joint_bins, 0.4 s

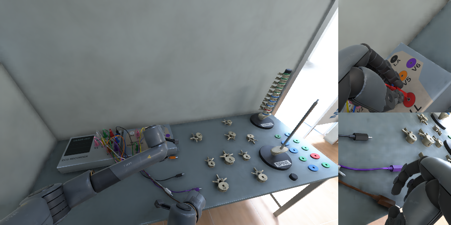R joints 10 32 -73 120 -17 -106 108, 357 -78 14, 1 -1 -100, 81 -59 2, 8, tips 17 29 107, 26 64 109, 6 44 75, -13 40 67. L joints 37 30 -54 95 6 -71 65, 638 63 98, 14 4 -99, -99 0 -14, 1, tips 17 -39 123, 24 -58 125, 6 -56 124, -14 -43 56. Torso joints 619. Base. Camera 137 3 668, 79 2 -61, 3 -100 0

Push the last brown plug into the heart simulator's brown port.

127 127 130 119 131 136 129 2 128 132 128 128 124 128 128 128 128 128 128 128 126 126 126 122 125 133 130 0 128 128 128 128 128 128 128 128 128 128 128 128 128 128 128 128
